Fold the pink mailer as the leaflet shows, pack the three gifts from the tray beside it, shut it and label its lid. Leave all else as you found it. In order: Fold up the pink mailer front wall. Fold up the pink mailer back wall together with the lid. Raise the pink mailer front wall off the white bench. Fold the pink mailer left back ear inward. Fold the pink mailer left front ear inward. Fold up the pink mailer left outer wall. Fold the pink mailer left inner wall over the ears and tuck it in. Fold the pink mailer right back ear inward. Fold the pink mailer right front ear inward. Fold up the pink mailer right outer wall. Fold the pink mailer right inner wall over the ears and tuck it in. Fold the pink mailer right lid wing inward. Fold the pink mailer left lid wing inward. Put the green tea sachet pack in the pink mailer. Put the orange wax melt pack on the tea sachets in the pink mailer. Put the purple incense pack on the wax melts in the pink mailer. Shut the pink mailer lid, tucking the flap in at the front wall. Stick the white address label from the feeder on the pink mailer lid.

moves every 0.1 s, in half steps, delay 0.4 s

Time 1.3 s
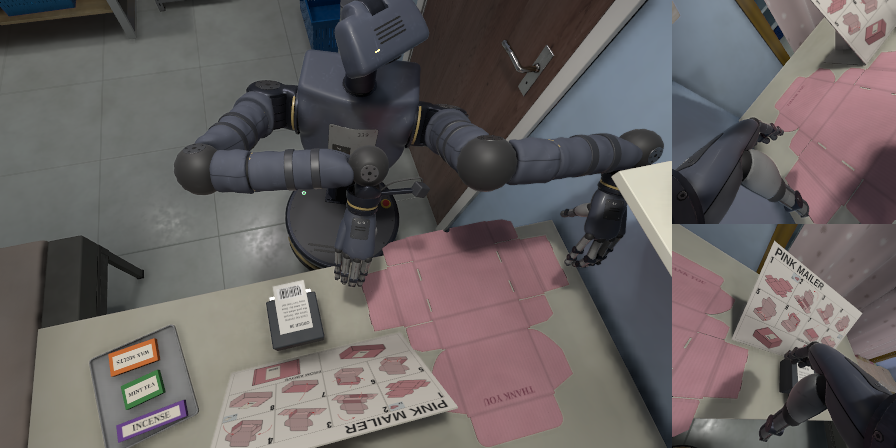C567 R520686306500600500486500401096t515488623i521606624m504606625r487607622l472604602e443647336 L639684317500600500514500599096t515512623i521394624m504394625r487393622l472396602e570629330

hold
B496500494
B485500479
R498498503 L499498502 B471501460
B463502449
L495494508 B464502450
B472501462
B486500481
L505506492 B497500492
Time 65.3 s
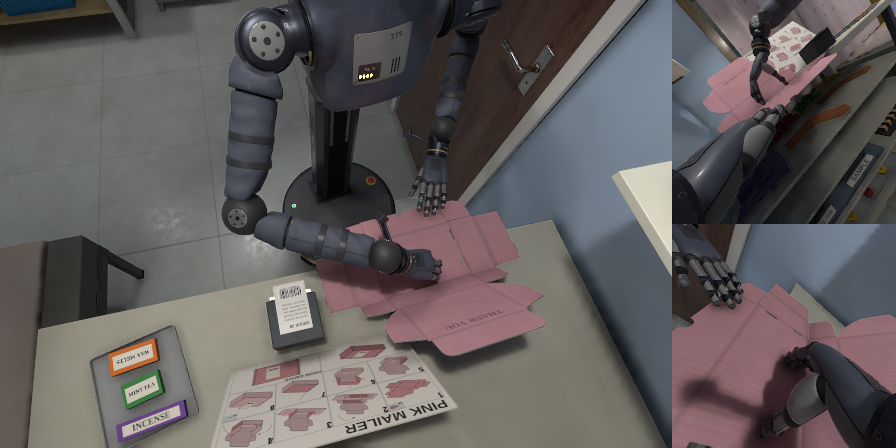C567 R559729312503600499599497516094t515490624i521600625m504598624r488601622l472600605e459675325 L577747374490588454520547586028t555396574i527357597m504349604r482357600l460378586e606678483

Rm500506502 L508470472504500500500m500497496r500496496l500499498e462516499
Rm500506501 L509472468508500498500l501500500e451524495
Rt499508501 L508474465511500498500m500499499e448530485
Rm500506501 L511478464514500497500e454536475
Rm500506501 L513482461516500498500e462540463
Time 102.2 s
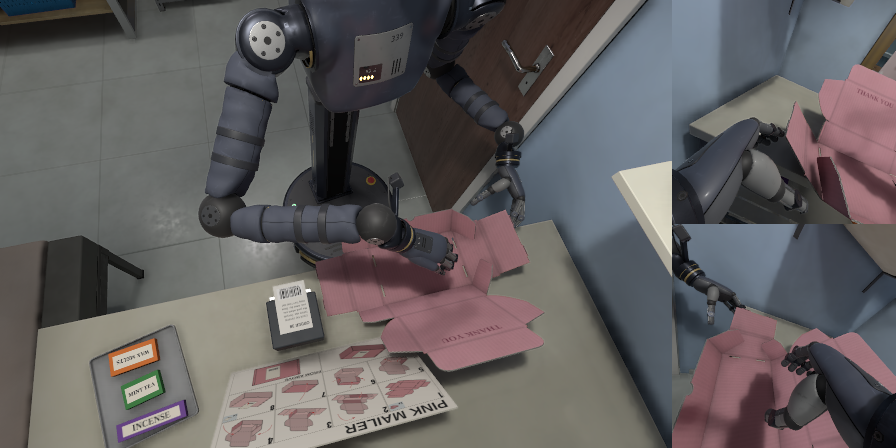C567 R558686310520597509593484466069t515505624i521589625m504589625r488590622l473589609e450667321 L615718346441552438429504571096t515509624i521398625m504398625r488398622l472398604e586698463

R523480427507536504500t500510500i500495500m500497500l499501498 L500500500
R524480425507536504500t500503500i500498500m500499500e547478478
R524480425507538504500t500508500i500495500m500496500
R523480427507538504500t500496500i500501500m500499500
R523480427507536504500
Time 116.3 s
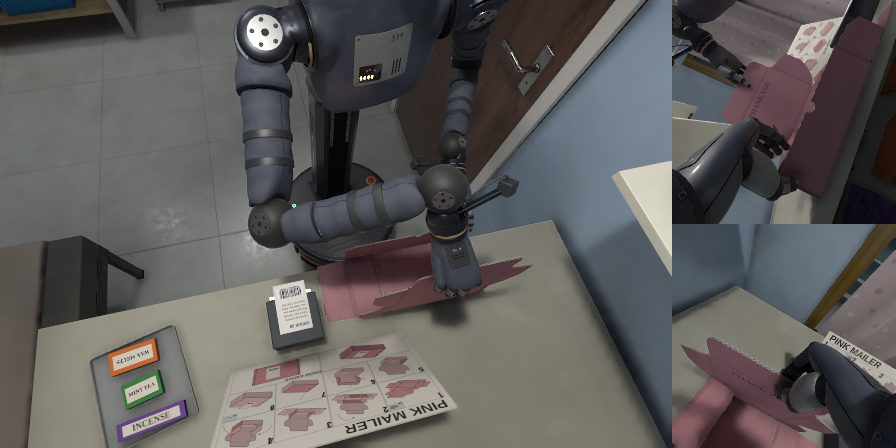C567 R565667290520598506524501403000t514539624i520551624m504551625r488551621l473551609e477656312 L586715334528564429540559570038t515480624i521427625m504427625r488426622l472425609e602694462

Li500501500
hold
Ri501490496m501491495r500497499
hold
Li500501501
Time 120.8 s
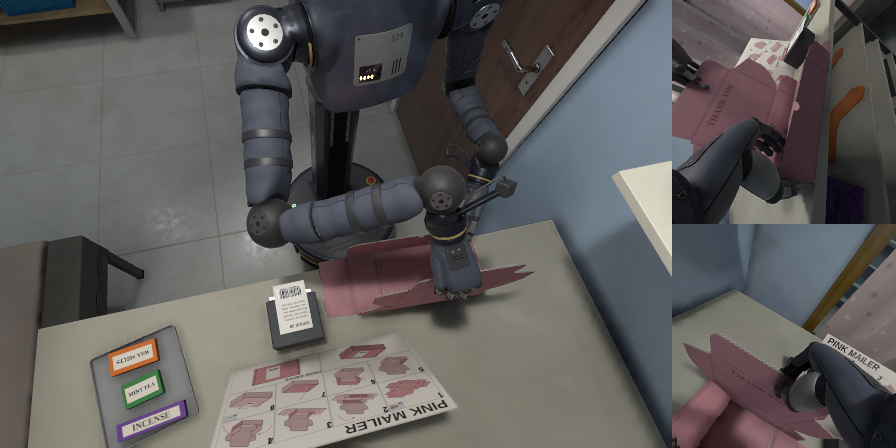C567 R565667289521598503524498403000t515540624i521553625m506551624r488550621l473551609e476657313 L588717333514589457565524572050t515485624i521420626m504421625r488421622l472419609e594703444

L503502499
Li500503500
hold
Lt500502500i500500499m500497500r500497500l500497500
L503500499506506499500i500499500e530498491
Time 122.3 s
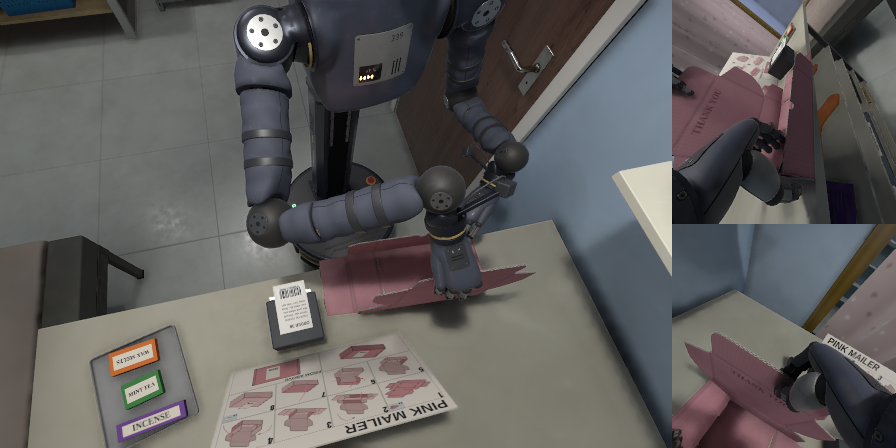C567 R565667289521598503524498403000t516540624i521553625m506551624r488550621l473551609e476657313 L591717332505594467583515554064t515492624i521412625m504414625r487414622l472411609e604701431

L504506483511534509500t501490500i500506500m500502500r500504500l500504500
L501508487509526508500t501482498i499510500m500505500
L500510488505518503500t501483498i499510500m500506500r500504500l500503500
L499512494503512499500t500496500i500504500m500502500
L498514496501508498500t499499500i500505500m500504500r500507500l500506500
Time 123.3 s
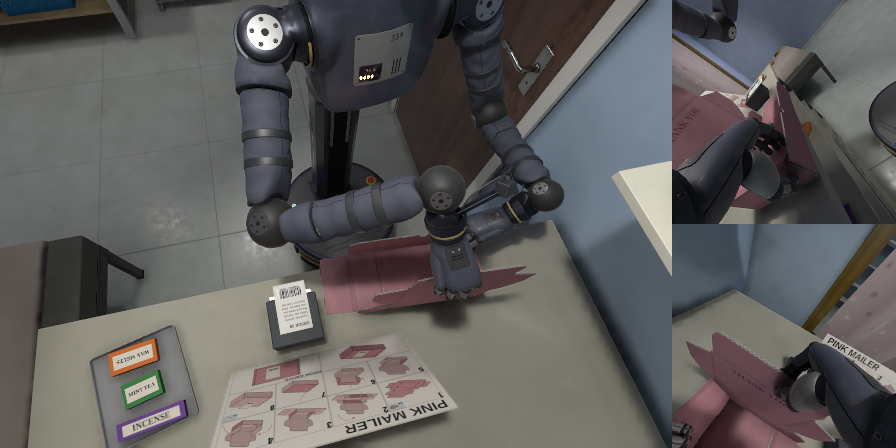C567 R565667289521598503524498403000t516540624i521553625m506551624r488550621l473551609e476657313 L592720328486597481597518518046t516480624i520419625m504419625r487422622l472420609e615695412

Rt502528486r500498499 L493518496520500484500t501495499i500503500m500503500l500502500
L495512497515500488500t501493499l500502500
Lt501492499i500503500m500502500r500502500l500502500
Lt501491499m500502500
Lt501490498i500504499m500503500r500502499l500502500
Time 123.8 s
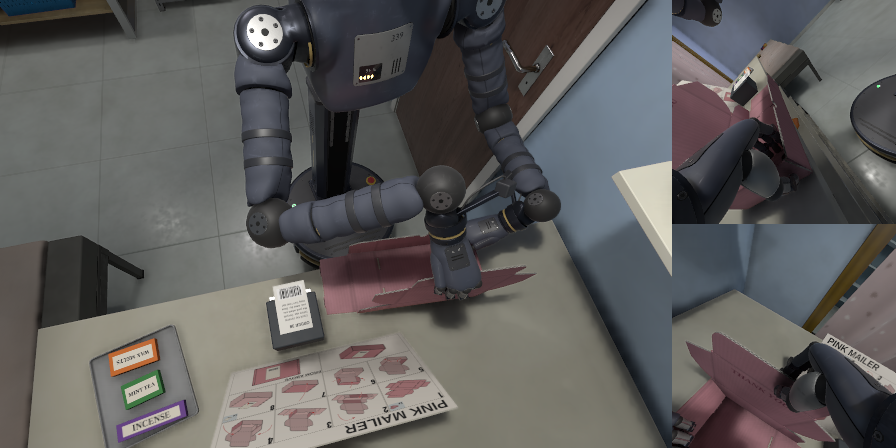C567 R565667289521598503524498403000t516540624i521553625m506551624r488550621l473551609e476657313 L592723328496600495598504518041t515479624i521423625m504423625r487426622l472425609e616693405

Lt501489498i500505499m500504500r500503499
L498504499500500500500t500489498l500502500
Lt500488498i500505500m501504499
L501502498500502500500t500488498i499506500m501505499r500502500l500502500
L504502500500504500500t500487497i499507499m500506499r500501500
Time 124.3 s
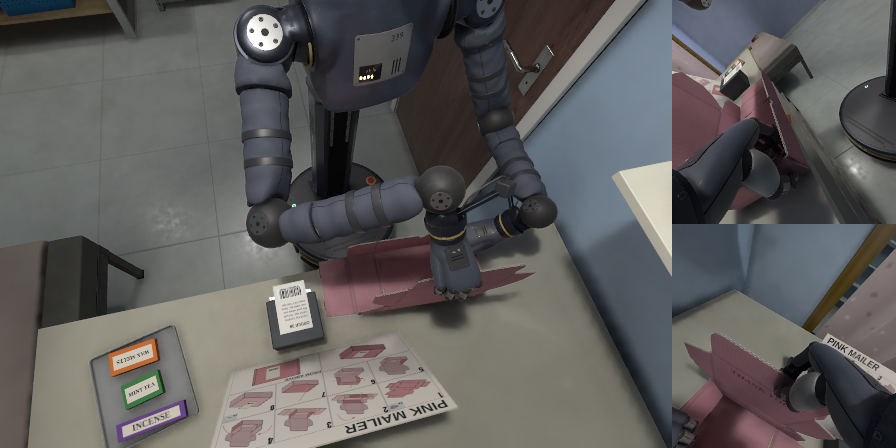C567 R565667289521598503524498403000t516540624i521553625m506551624r487550621l473551609e476657313 L592724328500600500598500517035t516475623i521426625m504425625r487427621l472427609e616692404

L506502499500506500500t500487496i500509498m500506499r500501500l500502500
L506500499500506500500t500486496i500509498m500506499r500501500l500503500
L506500499500506500500t500487496i500509498m500506499
L507500500500506500500t500486496i500510498r500502500
L509500501500506500500t500485495i500510498m500506498l500502500
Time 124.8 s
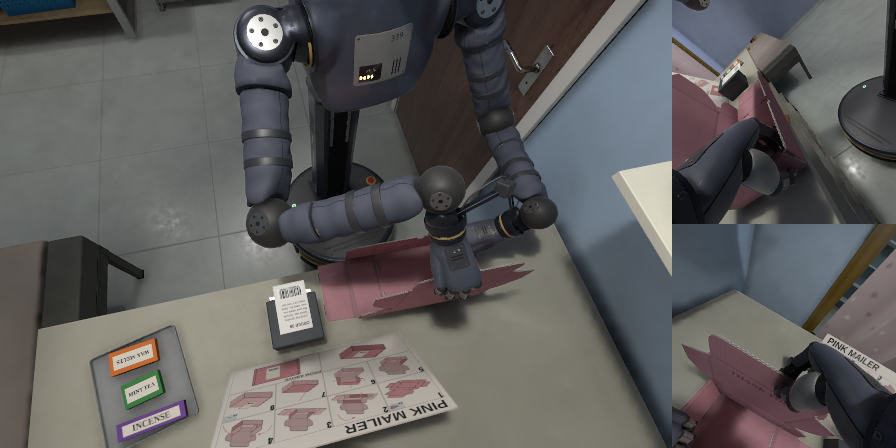C567 R565667289521598503525498403000t516540624i521553625m506552624r487551621l473551609e476657313 L593725328500600500599500514022t516468623i521431625m504431625r487430621l472430609e617692403

L509500501500506500500i500511498m500507498r500502500
L507500500500506500500t500485495
L506502499500506500500t500484495r500502500l501501500
L504502500499504502500i500512497m501507498l501502500
L504500500499502509500
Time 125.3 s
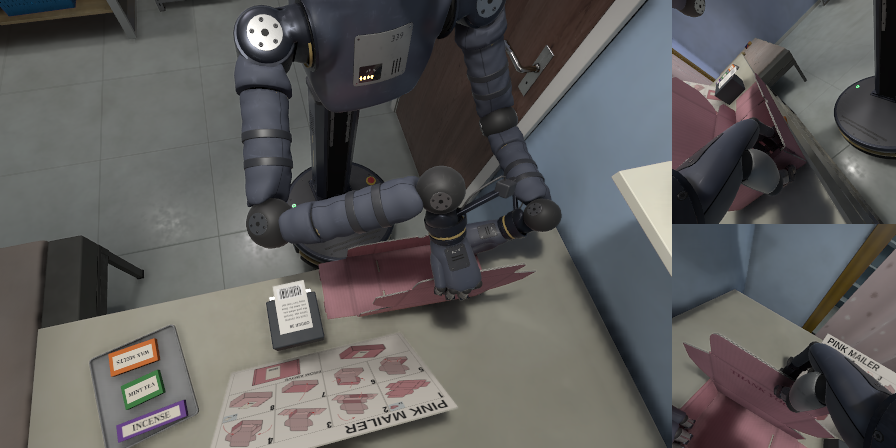C567 R565667289521598503524498403000t516540624i521553625m506552624r487551621l473551609e476657313 L595724328500600500600500509019t517466623i521432625m504432625r488432621l472433609e618691402

L504500500500500514500t500481493i499514496m500508497r500502500l500501500
L503498499498500518500t500479492i499515496m500509497r500503500
L503498499498500518500t500483493i499512496m500507497
L503498499499500516500t500489496i500509497m500505498
L501498498500500514500t500489496i500510497m500506498r500502500l500502500
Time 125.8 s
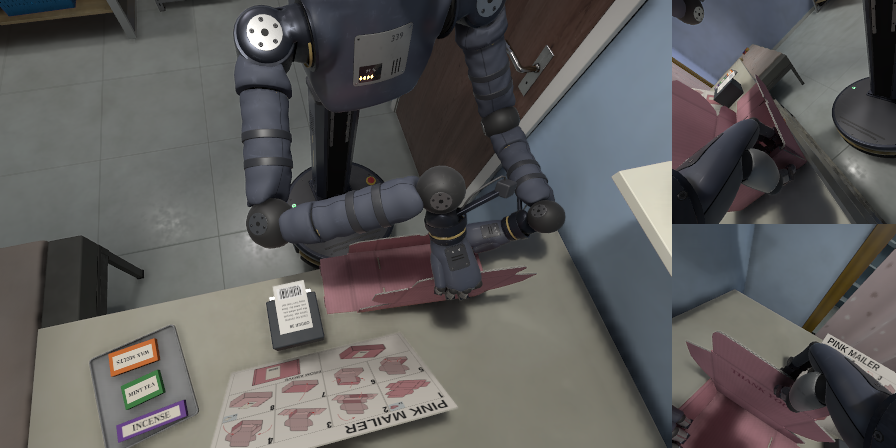C567 R565667289521598503524498403000t516540624i521553625m506551624r487550621l473551609e476657313 L596724328494600500600506506015t517464623i521433625m504434625r488435621l473436609e619690402

Lt500490497
Li500510497
Lt500489496i500511497r500502500l500501500
Lm501506498l500501500
hold
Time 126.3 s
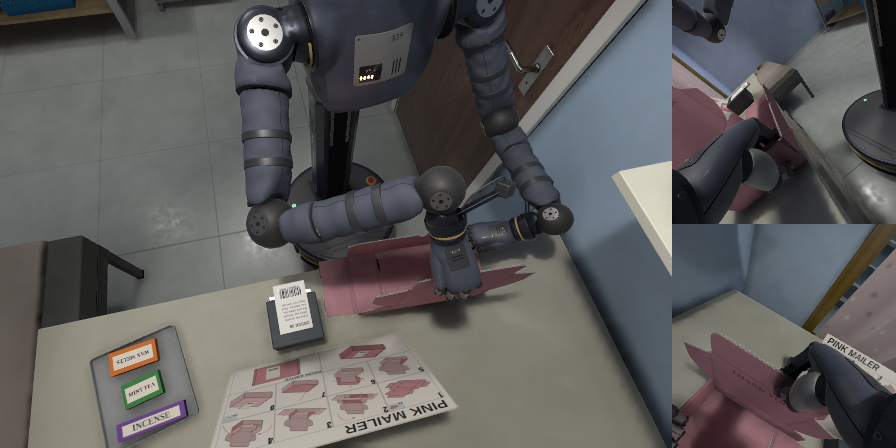C567 R565667289521598503524498403000t516540624i521553625m506552624r487551621l473551609e476657313 L596724328481598499598519506008t516460621i521436625m504438624r488438621l473437609e618691402

Lt499488496r500502499l500501500
Lt499491497i499508498m500504499
L497502501499500490500t500497499i500502499m500501499r500501500
L496502500500500478500t500501500i500499500m500499500r500499500l500499500
L494502498502500475500t500501500i500498500m500498500r500498500l500497500
L496502500502500478500
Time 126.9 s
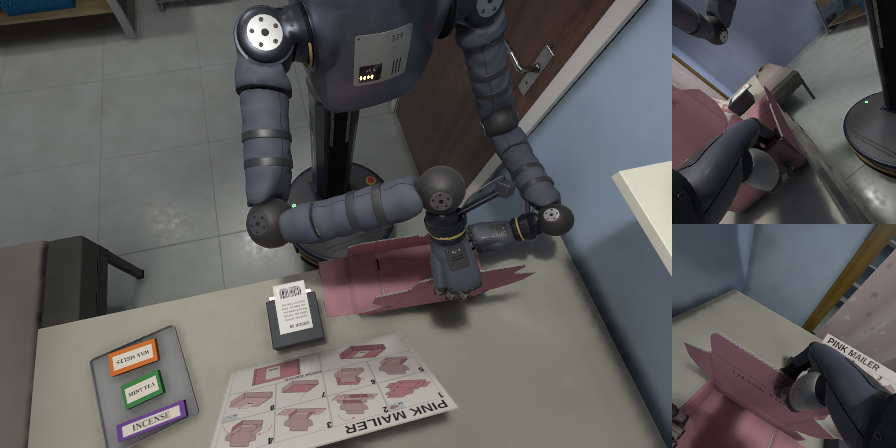C567 R565667289521598503524498403000t516540624i521553625m506552624r487551621l473551609e476657313 L596724328481598499598519506007t516460622i521438625m504439624r487439621l472439609e618691402

L497500501501500487500
Rt500528486r501497499 L498500499i500501500
Lm500501500
Lt498506502i500503500m500503501r500503500l500505500
Li500504500r500504500l500506500
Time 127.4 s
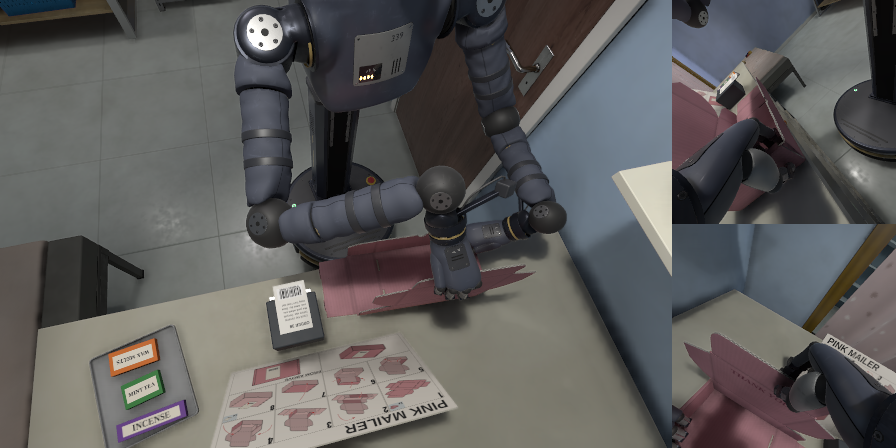C567 R565667289521598503524498403000t516540624i521553625m506552624r487551621l473551609e476657313 L596724328500600500600500506012t517463622i521435625m504436625r487438621l472436609e619690402

Li500504500m500504500r500504500l500506500
Li500505500m500505500r500504500l500506500
Li500499500m500505500r500504500l500505500
Lm500505500r500504500
Lt501494499i500503499m500501499r500504500l501500500
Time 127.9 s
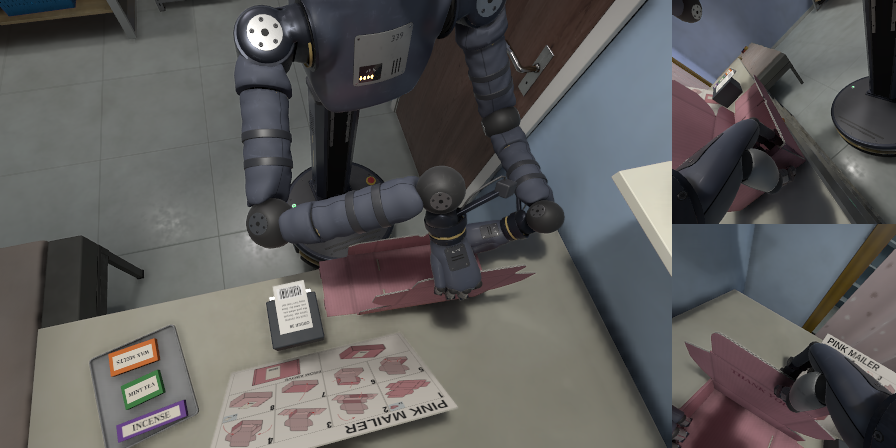C567 R565667289521598503524498403000t516540624i521553625m506552624r488550621l473551609e476657313 L596724328500600500600500506014t515468624i521439625m504440625r487441621l472442610e619690402

Lt502481494i499511497m500504497
Lt503471488i499516494m500507496r501504499
Lt503469486i499515494m500509496r501506498
Li499515494
Lt503473488i499515494m501508496r501506497
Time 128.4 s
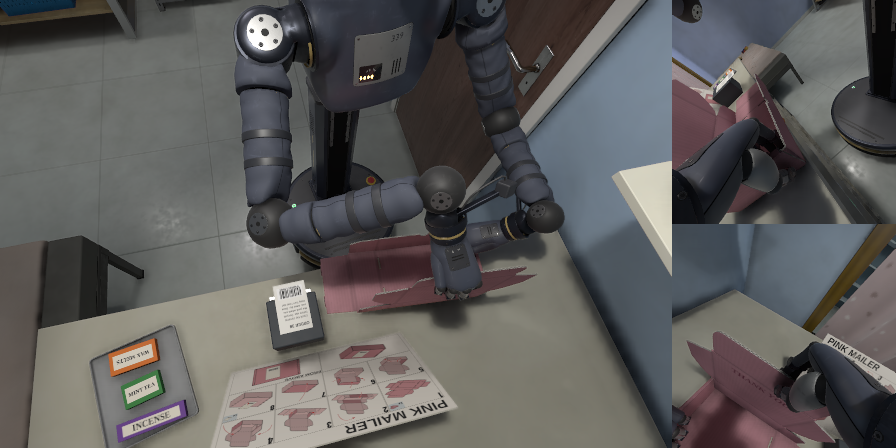C567 R565667289521598503524498403000t516540624i521553625m506551624r488550621l473551609e476657313 L596724328500600500600500506009t515467624i521443625m504443625r487445622l473446610e619690402

Li500515494
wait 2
L500500500500500504500
L503498499500500507500
L503498499499500509500
L503498499499500509500
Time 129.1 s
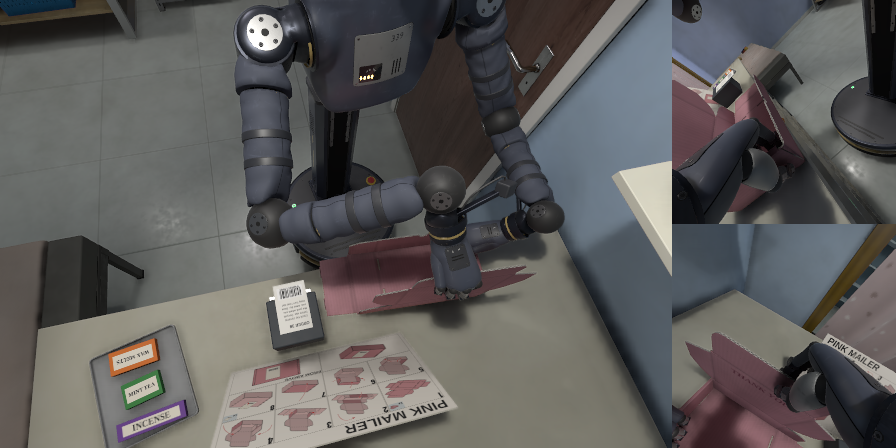C567 R565667289521598503524498403000t516540624i521553625m506552624r488550621l473551609e476657313 L596725328500600500600500506004t515463623i521444625m504445624r488447621l473446610e619690402

hold
L500500500
hold
hold
R510504506500498500500 L508500510499498502500
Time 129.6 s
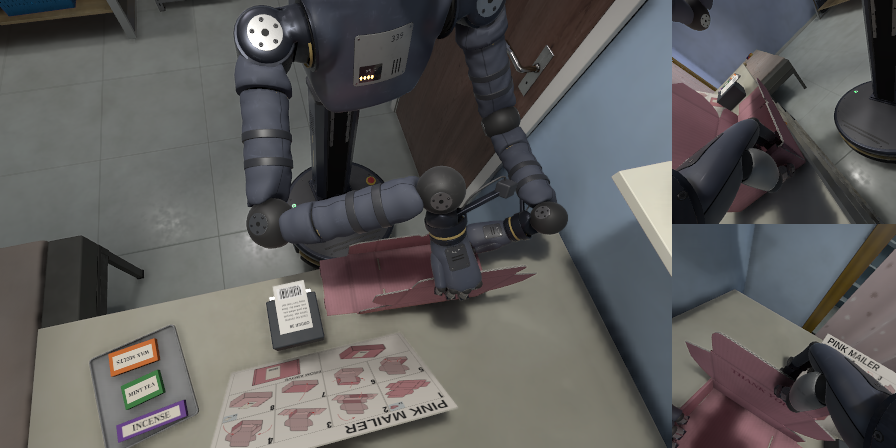C567 R565667289521598503524498403000t516540624i521553625m506552624r488550621l473551609e476657313 L596724328493600500600507505004t515463623i521444625m504445624r488446622l473446610e619690402

R521504516500496500500 L515502521499494502500t502474488m500507497
R533504523500494500500e523496501 L523502531500492500500e507510538
R541504529500492500500e529496500 L528502537500492500500e508510543
R539504528502492501500 L527500536500492500500
R533504523502494501500 L524500530500492500500
R520504513500496500500 L514500516
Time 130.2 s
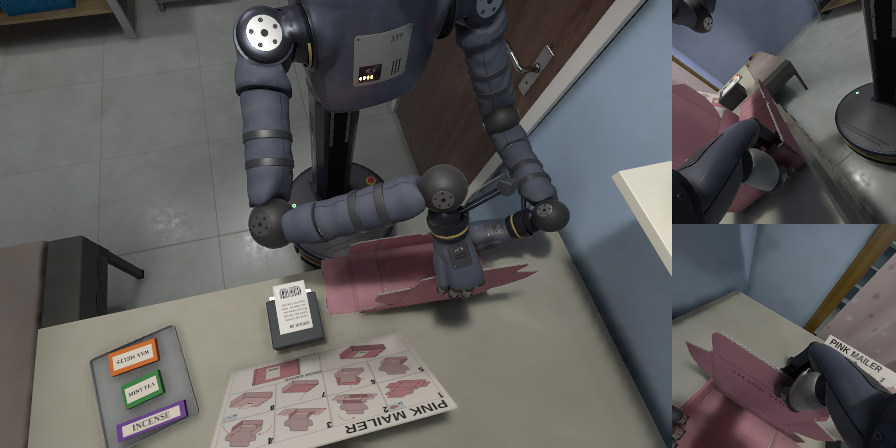C567 R568667291521598503526498404000t516540624i521553625m506552624r488550621l473551609e479656313 L598725331492600499599508508004t515463623i521444625m504445625r488446622l473446610e620691407

L504500505
hold
L498500499
Lt501480492i499512495m501505497r501505498
Lt500493498i500504499m500502499r500502499
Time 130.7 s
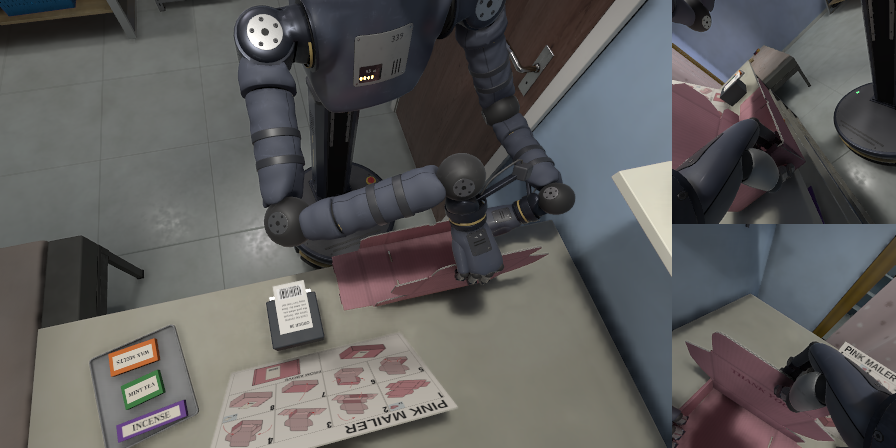C567 R576667296520598504532498405000t516540624i521553625m506552624r488550621l473551609e485656313 L603725338493600499599507513004t515463623i521444625m504445625r488446622l473446610e622692414

Lt500501500i500499500m500499500r500499500l500499500
Lt500502500i500498500m500498500r500498500l500497500
Lt500503500i500497500m500497500r500497500l500496500
Lt500503500i500496500m500496500r500496500l500495500
Lt500507500i500493500m500492500r500492500l500489500
Lt500505500m500493500r500492500
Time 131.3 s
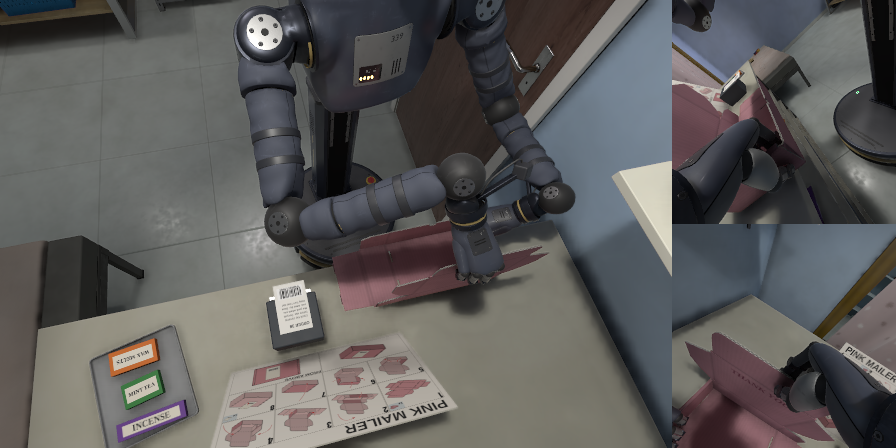C567 R576667296521598505532498405000t516540624i521553625m506552624r488550621l473551609e485656313 L603725338493600499599507513007t515465624i521443625m504444625r488445622l473445610e622692414

Lr500493500l500493500
hold
Li500499500m500499500
Lt500501501
L500498500
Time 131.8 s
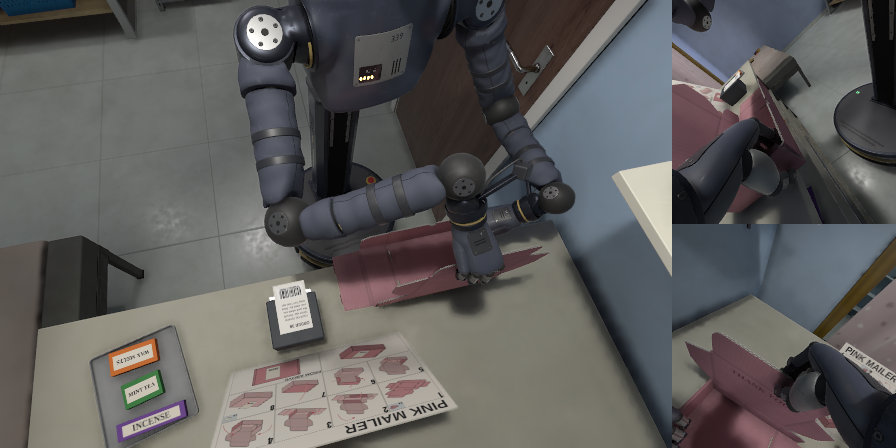C567 R576667296521598505532498405000t516540624i521553625m506552624r488550621l473551609e485656313 L603725338493600499599507513022t515472624i521435625m504435625r488436622l473433610e622692414

L500488500
L500474500
L501456498e524482496
L501446498e534474496
L505446496500498504500e535474497
L509456494500496512500e530476498
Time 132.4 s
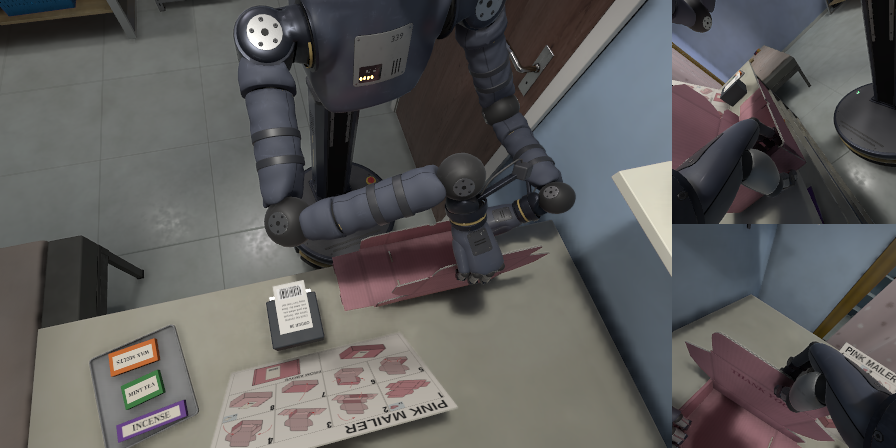C567 R576667296521598505532498405000t516540624i521553625m506552624r488550621l473551609e485656313 L603722338493600499599508513024t515473625i521434625m504434625r488433622l473431610e622692414

L515476488496494521500e514488500
L518494483493492529500
L519504481494492534500
L522506481494492534500
L522506481493490533500
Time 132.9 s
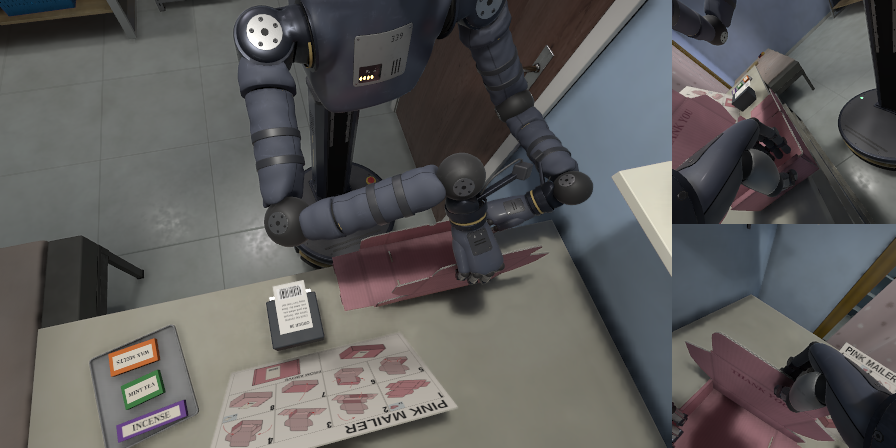C567 R576667296521598505532498405000t516540624i521553625m506552624r488550621l473551609e485656313 L604710337487599498598513515024t515473625i521434625m504434625r488433622l473431610e630686413

L520506484494492532500
L512514489496494521500
L507522493499498509500
L502524497
L501518498500500500500
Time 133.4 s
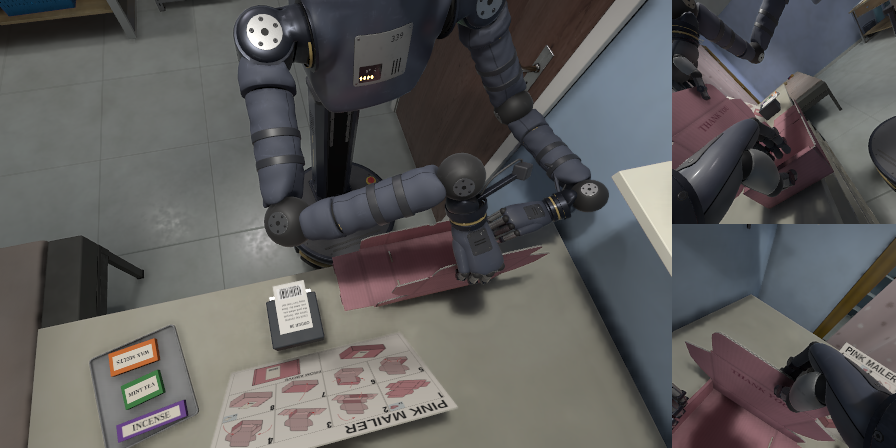C567 R576667296521598505532498405000t516540624i521553625m506552624r488550621l473551609e485656313 L608711332458590490588544521024t515473625i521434625m504434625r488433622l473431610e627688411

Rt501527487i499487495m499491496r500497498 L500520500
L500522500
Lm500503501
Ri498489495m500493497 Li499502500
Li499503500m500504501
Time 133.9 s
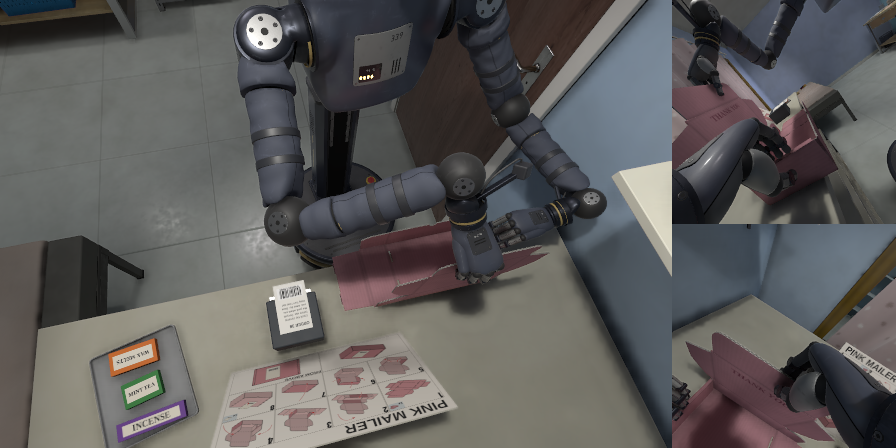C567 R575667297521598504532498405000t516540624i522553625m505552624r488550621l473551609e485656313 L610714330451586487583551521026t515473625i521433625m504432624r488433622l473431610e626688410

Lm500505501
Rm501495497r501498499 Li500504500
Lm500506501
Li500504500
R502506501494502498500 L499520502i500504499m501506500
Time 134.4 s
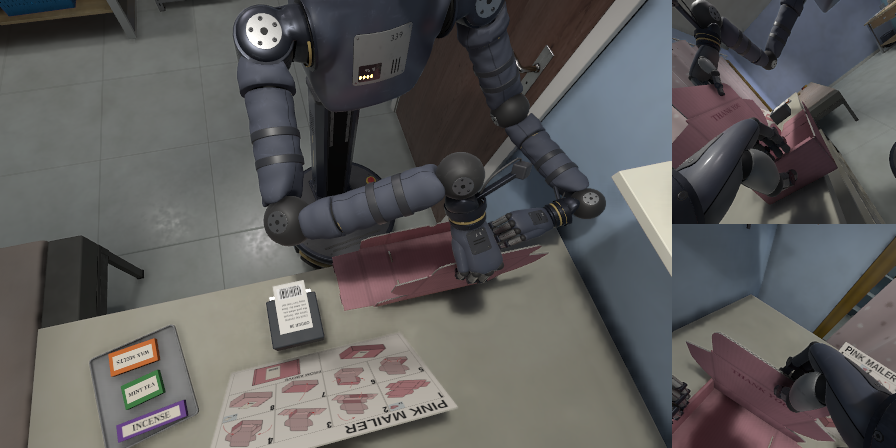C567 R575667297521598504532498405000t516540624i523553625m503551625r487550621l473551609e485656313 L610714330451586486583551521027t515473625i521432626m504431625r488433622l473431610e626688410

R502506504486502496500i497488495m501493497 Li500504499m501506500
R500506507477502495500 Li500504499m501507500
R500508512469504492500i498487494 Li500504499
R499508513466504490500i499485493
R499508513466504490500 Li500504499m500507499
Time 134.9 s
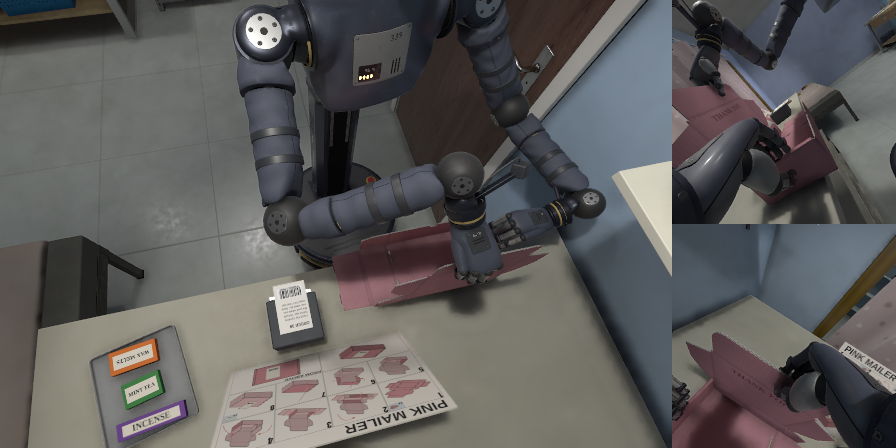C567 R575667297522597499531492405000t516541624i522553625m503552624r488551621l473551609e484657313 L610714330450586486583552521026t515473625i521433626m504432626r488433622l473431610e626688410

R500510512466504490500 Li500504499
R499510509466506490500e490512505
R499512509466504490500e490510505
R501514506465504492500e490514505
R501516503463502491500e490516508 Lm500507499
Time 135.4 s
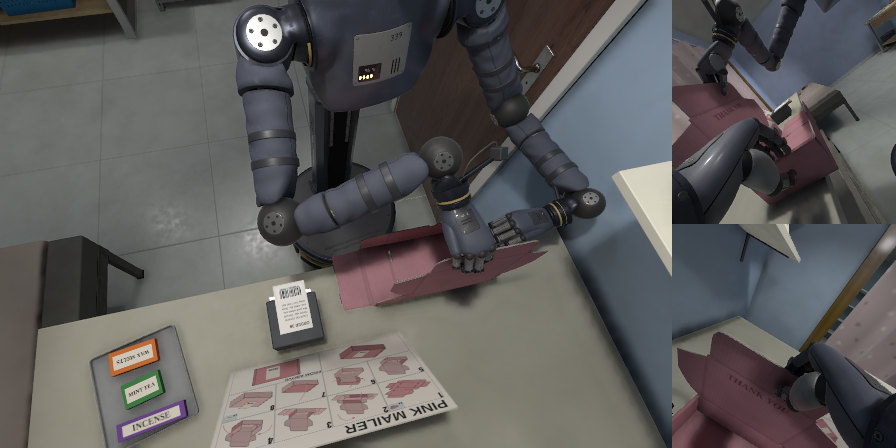C567 R575667300530591473527464410000t515541623i520554625m503552625r488551621l473552609e480661315 L610714330450586486583552521025t515473625i521434625m504433626r488433622l473431610e626688410

R501518498464502489500t500525487i499484493m502492496r500497499l501496499e487516509
R502522494466502490500
R502526489466502490500
R504530483464502489500t501525488i501482492m501491496 Li499503499
R504536479464502489500
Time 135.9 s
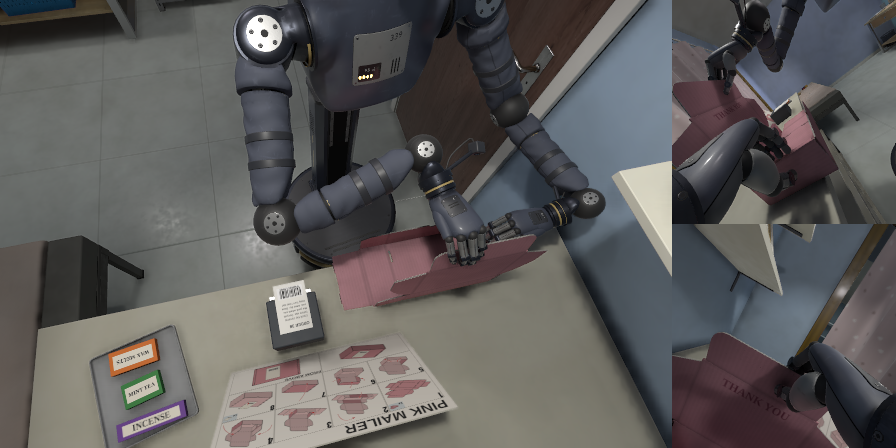C567 R574668302537572442520433429000t515541623i520554625m503552625r488552621l473553610e477664316 L610714330450586486583552521024t515473625i521434625m504433626r488433622l473431610e626688410

R505542474466502490500e497514508 Lm500507498
R507548471466500490500t504527486i499482492r501495498l501496499
R508550469466500490500 Lm501507499
R507548471470500490500 Lm501507499
R508540477475500494500i492485493m501491495r501495498l498499500 Li501502500
